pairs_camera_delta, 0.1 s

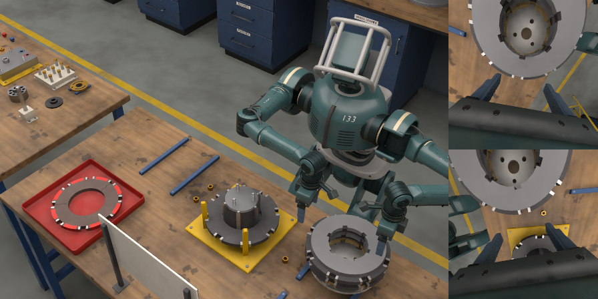R 272 194 1670, 3 74 68, -54 58 -61, 89. L 493 279 1571, 4 73 68, 53 -59 61, 89. Base. Camera 1490, -3 -74 -68

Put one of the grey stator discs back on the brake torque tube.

R: position x=+0 y=+0 z=+0 | L: position x=+0 y=+0 z=+0 | base forward=+3 left=+16 turn_left=+0.0
